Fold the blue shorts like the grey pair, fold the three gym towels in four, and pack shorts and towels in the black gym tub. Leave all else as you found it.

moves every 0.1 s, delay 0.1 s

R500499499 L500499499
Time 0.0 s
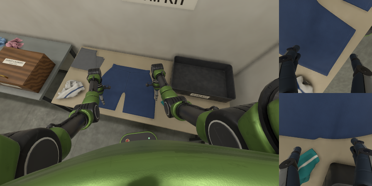C566 R530725360500600500488500599126t500425646i512574647m488574647e542638298 L421725351500600500512500401126t500575645i512426647m488426647e433636289 E493566

E497490
E490464
E481431
E475405
E473398
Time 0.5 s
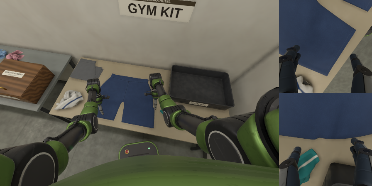C562 R530731353500600500487500599126t500425646i512574647m488574647e543645291 L421731342500600500513500401126t500575645i512426647m488426647e434643280 E491560

E476412
E484443
hold
hold
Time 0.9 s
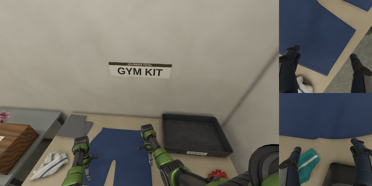C540 R518740352500600500476500597126t500425646i512574647m488574647e538654291 L411740329500600500524500403126t500575645i512426647m488426647e430652269 E486538

hold
hold
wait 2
E500504
E500522
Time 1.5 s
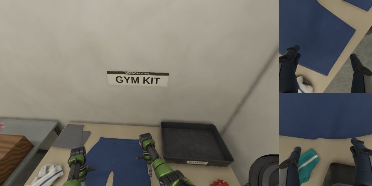C536 R512737349500600500474500597126t500425646i512574647m488574647e533651289 L405737324500600500526500403126t500575645i512426647m488426647e426649265 E485536

E499551
E497580
E496596
E497590
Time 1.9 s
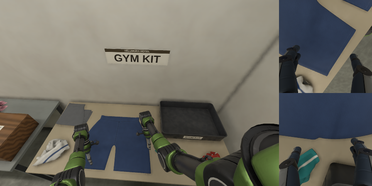C545 R513736355500600500474500596126t500425646i512574647m488574647e535650295 L407736329500600500526500404126t500575645i512426647m488426647e428648270 E485548

E498564
hold
hold
hold
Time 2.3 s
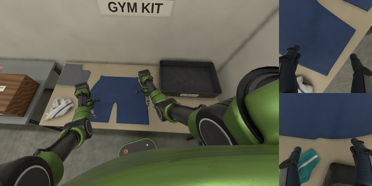C563 R512732357500600500471500596126t500425646i512574647m488574647e535646298 L406732329500600500529500404126t500575645i512426647m488426647e428644270 E484563

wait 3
R501499501501501500500t500502500i500498500m500498500 L502500499501499500500t500497500i500503500m500503500
R501499502502503500500t500511500i500489500m500489500 L503500498501498501500t500489500i500511500m500511500
R500499505503505499500t500512500i500488500m500488500 L504501498501497501500t500488500i500512500m500512500
R500499506504506499500t500511499i500489499m500489499 L505500498502496502500t500489500i500511500m500511500
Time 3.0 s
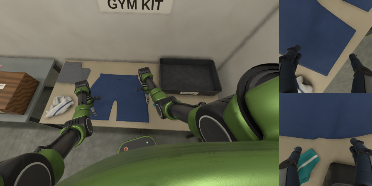C564 R512732358500600501472499596124t500428646i512570647m488570647e535645298 L407732329500600500530500404124t500571646i512430647m488430647e429644270 E484564

R499498509505507498500t500510499i500490499m500490499 L506501498502495502500t500489500i500511500m500511500
R499497510506508498500t500511500i500489500m500489500 L507501497503495502500t500489500i500511500m500511500
R498497513507510498500t500512500i500488500m500488500 L508501497503494502500t500489500i500511500m500511500
R498497514507512498500t500512500i500487500m500487500 L510501496503493503500t500489500i500511500m500511500
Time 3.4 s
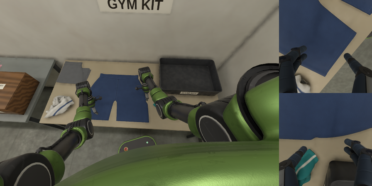C564 R512732361502600505479496598098t500441645i512557646m488557646e535645298 L408733329498600502534502406098t500558646i512443647m488443647e430645267 E484564

R498496515508514498500t500512500i500488500m500488500 L511501496504491503500t500489500i500511500m500511500
R498495516508515499500t500512500i500488500m500488500 L512501495504490503500t500489500i500511500m500511500
R498494517509516499500t500512500i500489500m500489500 L512500494504490503500t500489500i500512500m500512500
R499494517508518499500t500508499i500493499m500493499 L513499493504489503500t500497500i500502500m500502500
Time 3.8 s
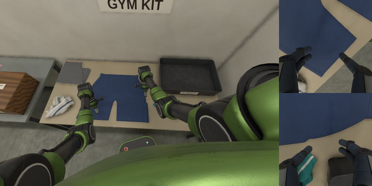C564 R511731367506599514495486599066t500458646i512541647m488541647e535645299 L412733328494600506543508410069t500543646i512458647m488458647e433648262 E484564

R498493517508518499500t500502500i500498500m500498500 L513499492504489502500t500486497i500511498m500511498
R498493517508519499500t500507499i500494500m500494500 L514499491504489502500t500498500i500501500m500501500
R498493515507519499500t500518496i500486498m500486498 L514498491503489501500t500486497i500511498m500511498
R498493514507519500500t500505500i500496500m500496500 L514497490503489501500t500502501i500500501m500500501
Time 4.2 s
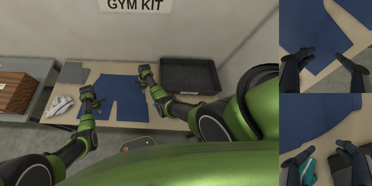C564 R510729373511597522516477596052t500465645i512534646m488534646e535644300 L416733326489599509554514417048t500532645i512467646m488467646e435650256 E484564

R498492514507519500500t500495501i500503500m500503500 L514496490503489501500
R498492513506519501500i500507501m500507501 L514495489503488501500i500497501m500497501
R498492512506519501500 L515495488503488501500
R497492511505520502500 L514495488503488500500
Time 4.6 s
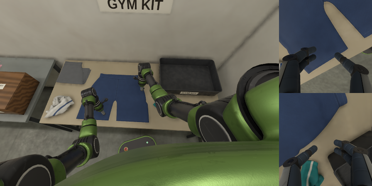C564 R509726378517595526537469588045t500468645i512531646m488531646e535644301 L421732323487598511564517425049t500533645i512468647m488468647e438652249 E484564

R497491511505520502500 L515494487502489500500
R497491511504520502500 L515493487502489499500
R496491510504520502500 L515493486502489499500
R496491509504520503500 L515492486502489499500
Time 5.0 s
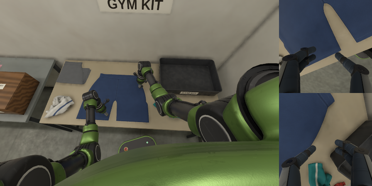C564 R508724383521594526557466575049t500466645i512533646m488533646e534644302 L426730319485598512574519436050t500534646i512467647m488467647e440654241 E484564

R495491508503520503500 L515492484501489499500
R495491507502520504500 L516491484501489499500
R494491507502520504500 L516490483501488498500
R494492507502520505500 L516490483501488498500
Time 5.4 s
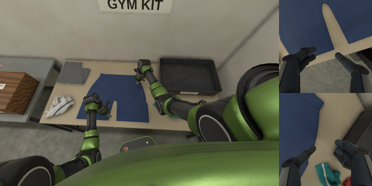C564 R506721386524594524574466557049t500466645i512533646m488533646e534643303 L431728314484598511582519446050t500534646i512467647m488467647e442655234 E484564

R494491506502520505500 L516489482501489497500
R493491506501520506500 L516488482500489497500
R492490505500520506500 L516488482500489497500
R491490506500521507500 L517487482500489497500
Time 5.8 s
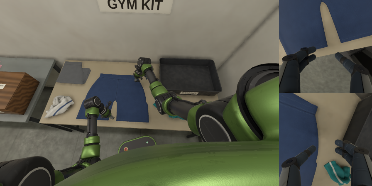C564 R504718388524595520588470537049t500466645i512533646m488533646e534643304 L436724309485598510589517458050t500534646i512467647m488467647e444655226 E484564

R490490505500520507500 L517487481499489496500
R490490505500520507500 L517486480499489496500
R489490505499520507500 L517486479499489496500
R489490505498520508500 L517485480499490496500
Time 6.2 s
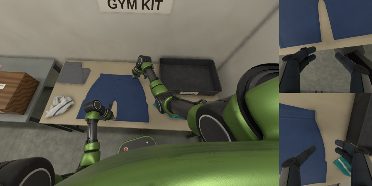C564 R501715390521597514596477515049t500466645i512533646m488533646e534642304 L442720302488599507595513471050t500534646i512467647m488467647e445654218 E484564

R488489504498519509500 L517484480498490495500
R488490504498518509500 L516484480498491495500
R488490504498517508500 L515485481498491496500
R489490504498516508500 L514486482498492496500
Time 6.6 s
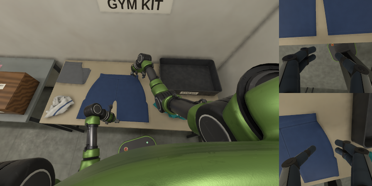C564 R500709395514599507599487491049t500466645i512533646m488533646e537639308 L451712299493600505598508481050t500534646i512467647m488467647e448650214 E484564

R490491503498514507500 L512487484498493496500
R491492502498512507500 L511488485498494496500
R492493502498510506500 L510489487499495497500
R493493502499508505500 L509491489499495497500
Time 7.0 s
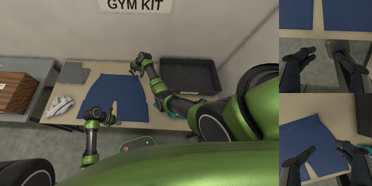C564 R497706396506600502596495474049t500466645i512533646m488533646e537638309 L456707294497600502599503490050t500534646i512467647m488467647e448649208 E484564

R494494501499507504500 L507492491499496498500
R496495500499505503500 L505494493499497498500
L503496495
R499498500
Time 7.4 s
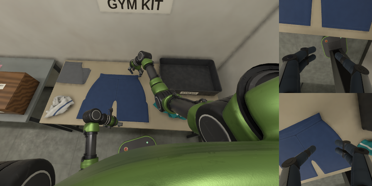C564 R494704397501600500594500466049t500466645i512533646m488533646e537638309 L458704291500600500600500495050t500534646i512467647m488467647e448648205 E484564

hold
hold
hold
hold
hold
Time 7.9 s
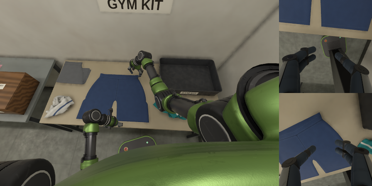C564 R494704398500600500594500465049t500466645i512533646m488533646e537638309 L459704290500600500600500495050t500534646i512467647m488467647e448648205 E484564

R501499498
R501499497
hold
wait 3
B503504500
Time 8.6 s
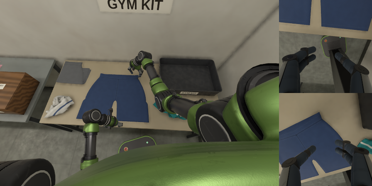C564 R494704397500600500594500465049t500466645i512533646m488533646e537638309 L459704290500600500600500495050t500534646i512467647m488467647e448648205 E484564

B508512500
R499499500500501500500 B514522500
B520530500
B525538500
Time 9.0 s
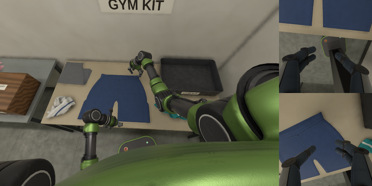C564 R489705395499600500593501464049t500466645i512533646m488533646e529640307 L453705288500600500600500495050t500534646i512467647m488467647e440650203 E484564

L496500499 B530545500
B533550500
B536554500
B538557500
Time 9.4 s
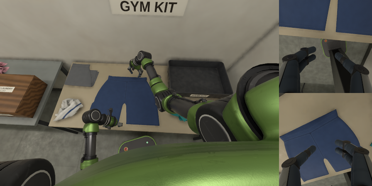C564 R486707395500600500594500465049t500466645i512533646m488533646e529642307 L451708288500600500600500496050t500534646i512467647m488467647e441652202 E484564

B539558500
B539558500
B538557500
B536555500
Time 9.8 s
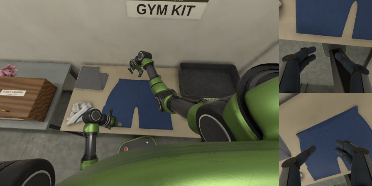C564 R489709400500600500593500464049t500466645i512533646m488533646e532644311 L453710292500600500600500495050t500534646i512467647m488467647e443654207 E484564

R501499498 B533551500
B530545500
B526539500
B521531500
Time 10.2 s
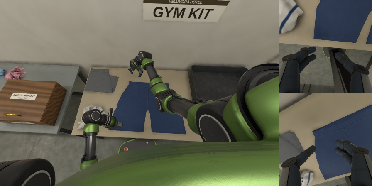C565 R496706394500600500593500464049t500466645i512533646m488533646e537641305 L460707287501600500600499495050t500534646i512467647m488467647e447650202 E484564

B515523500
B509514500
hold
hold
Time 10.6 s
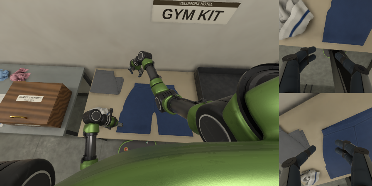C564 R491707394500600500593500464049t500466645i512533646m488533646e534641305 L455707287501600500600499495050t500534646i512467647m488467647e445651201 E484564

hold
hold
hold
L498501501
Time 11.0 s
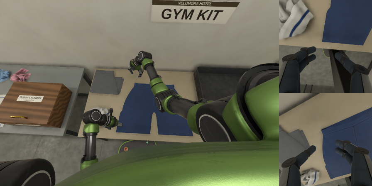C564 R490704397500600500593500464049t500466645i512533646m488533646e532639308 L454704290500600500600500495050t500534646i512467647m488467647e442648204 E484564

hold
hold
hold
hold
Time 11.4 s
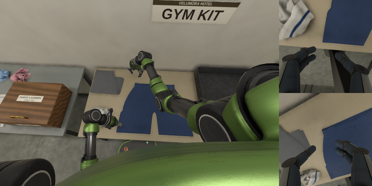C564 R490707395500600500593500464049t500466645i512533646m488533646e533641306 L455707288500600500600500495050t500534646i512467647m488467647e444651202 E484564

hold
hold
hold
R500502499 L500502499
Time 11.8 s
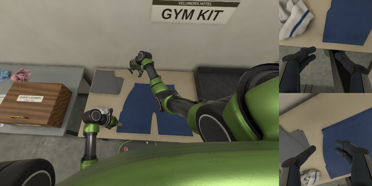C564 R490707395500600500593500464049t500466645i512533646m488533646e533641306 L454707288500600500600500495050t500534646i512467647m488467647e443651202 E484564

R500508499e500508501 L500508499e500509501
R500516498e500517501 L500517499e500518501
R501525498e500524501 L500526499e500525501
R501530499e499525502 L500530499e500526501
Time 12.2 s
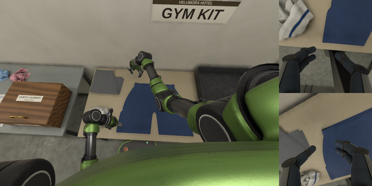C564 R491710396500600500593500464049t500466645i512533646m488533646e534644308 L456710288500600500600500495050t500534646i512467647m488467647e445653203 E484564

R500530500e499525502 L501530499e500526501
R500528500e499525502 L501529499e500527501
R500526499e500526501 L501527499e500527501
R500524499e500526500 L500525499e500527501
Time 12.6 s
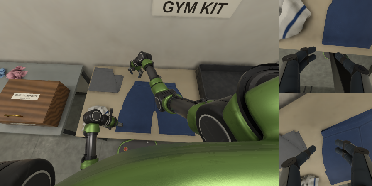C565 R491715393500600500593500464049t500466645i512533646m488533646e534648305 L455715286500600500600500495050t500534646i512467647m488467647e445657201 E484564

R500524499e500526500 L500524499e500527501
R500521499e500526500 L500521499e500527501
R501515499e500523500 L500515499e500523501
hold
